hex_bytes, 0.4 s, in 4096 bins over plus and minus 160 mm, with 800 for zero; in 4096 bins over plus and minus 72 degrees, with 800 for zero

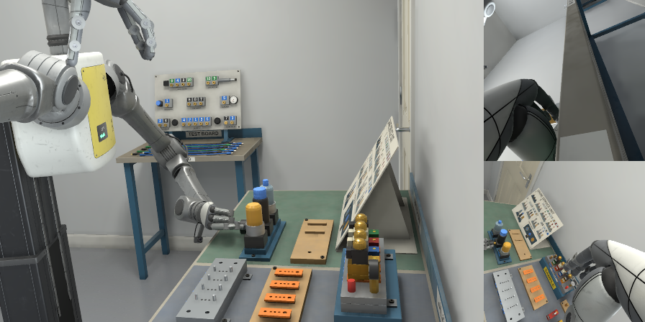R -222 11 860, 0 100 0, 93 0 36, 104, tips 9 -10 133, 25 112 135, 7 113 135, -11 113 131. L -34 495 1282, 95 13 -30, 24 34 91, 18, tips 15 -29 133, 16 -77 134, 7 -48 67, -12 -47 60. Base. Camera 535, -2 24 97, 100 8 0

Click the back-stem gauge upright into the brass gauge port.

7DB82A8108048038000008008008008008008008008008008008008008337F771B7FE805800F8B80080080080080080080080080080080080080C7FA7FE
